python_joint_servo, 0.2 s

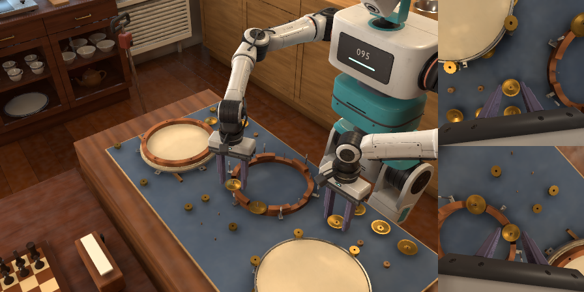R joints 94 4 -108 51 -76 79 -169, 582 -52 41, 0 0 -100, 56 -83 0, 58. L joints 106 49 -119 110 -86 70 -115, 429 233 30, 0 0 -100, 12 -99 0, 49. Torso joints 384. Base. Camera 1104 763 953, -40 -67 -62, -84 54 -5
right.servo_j([1.637, 0.077, -1.882, 0.896, -1.325, 1.380, -2.950])
right.gripper.move(0.058)
left.servo_j([1.846, 0.851, -2.080, 1.922, -1.500, 1.228, -2.004])
left.gripper.move(0.049)
torso.move(0.384)
base.move(0.000, 0.000, 0.000)

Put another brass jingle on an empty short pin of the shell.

right.servo_j([1.643, 0.079, -1.879, 0.899, -1.323, 1.385, -2.949])
left.servo_j([1.853, 0.852, -2.076, 1.925, -1.494, 1.236, -2.004])
left.gripper.move(0.043)
